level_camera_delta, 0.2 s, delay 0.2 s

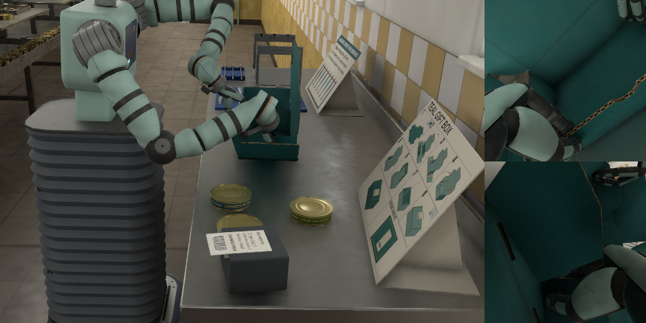R 121 585 1499, 44 90 6, -12 -1 99, 0, tips 17 34 104, 16 45 106, 3 40 104. L -2 551 1673, 7 100 2, -99 7 -14, 0, tips 12 -30 104, 17 -41 105, 3 -44 105. Base. Camera 610, 1 39 92, 100 -3 0

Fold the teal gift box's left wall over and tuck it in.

R500504500499500503500t499513495i500490495m500498499 L505499500500504500500t504483493i500505498m500503499 B500500500
